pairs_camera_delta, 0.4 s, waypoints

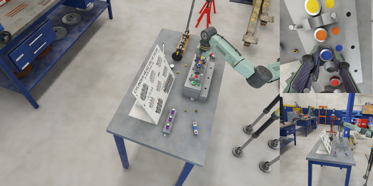R 407 -196 1354, 3 61 80, 80 47 -38, 29. Base. Camera 1107, -3 -60 -80

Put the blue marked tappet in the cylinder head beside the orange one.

position x=+0 y=+8 z=+10 rotation rx=+0.1 ry=-0.1 rz=+0.0 grip=-10
